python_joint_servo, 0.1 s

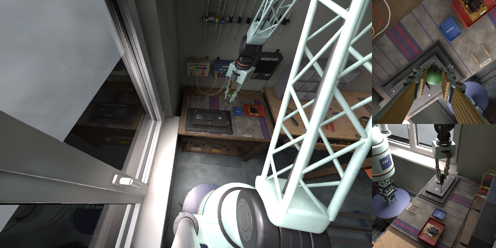R joints 3 38 115 0 27 43, 715 -34 243, 0 0 -100, -71 -70 0, 31. Torso joints 211. Camera 49 217 882, 54 5 -84, 9 -100 0
arm.servo_j([0.049, 0.660, 2.011, -0.004, 0.472, 0.746])
arm.gripper.move(0.031)
torso.move(0.211)

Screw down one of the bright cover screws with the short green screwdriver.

arm.servo_j([0.049, 0.662, 2.012, -0.002, 0.469, 1.111])
arm.gripper.move(0.000)
